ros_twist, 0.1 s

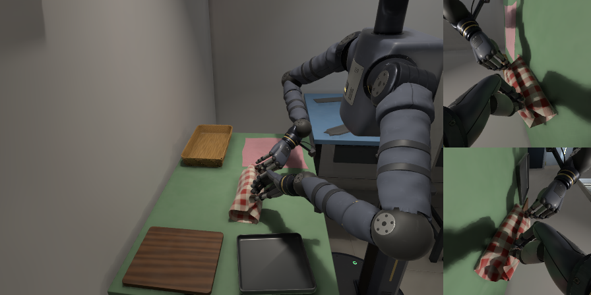R 385 -38 75, 76 -3 -65, 4 100 0, 0, tips 14 40 125, 21 53 126, 4 52 125, -12 47 121, -28 49 110. L 394 123 79, 77 -4 -64, 4 100 0, 0, tips 15 -39 125, 22 -51 126, 4 -52 126, -13 -47 121, -28 -49 109. Camera 366 936 711, 15 -87 -48, -99 -15 -5

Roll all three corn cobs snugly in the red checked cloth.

right_twist: {linear: {x: 0.000, y: 0.000, z: 0.000}, angular: {x: 0.00, y: 0.00, z: 0.00}}
right_gripper: {position: 0.023}
right_thumb: {thumb_x: -0.005, thumb_y: -0.184, thumb_z: 0.019}
right_index: {index_x: 0.001, index_y: 0.172, index_z: 0.010}
right_middle: {middle_x: 0.000, middle_y: 0.152, middle_z: 0.010}
right_ring: {ring_x: -0.001, ring_y: 0.139, ring_z: 0.006}
right_little: {little_x: -0.001, little_y: 0.128, little_z: 0.006}
left_twist: {linear: {x: 0.000, y: 0.000, z: 0.000}, angular: {x: 0.00, y: 0.00, z: 0.00}}
left_gripper: {position: 0.007}
left_thumb: {thumb_x: -0.005, thumb_y: 0.130, thumb_z: 0.020}
left_index: {index_x: 0.000, index_y: -0.115, index_z: 0.015}
left_middle: {middle_x: 0.000, middle_y: -0.096, middle_z: 0.010}
left_ring: {ring_x: -0.010, ring_y: -0.102, ring_z: 0.001}
left_little: {little_x: -0.005, little_y: -0.107, little_z: 0.005}
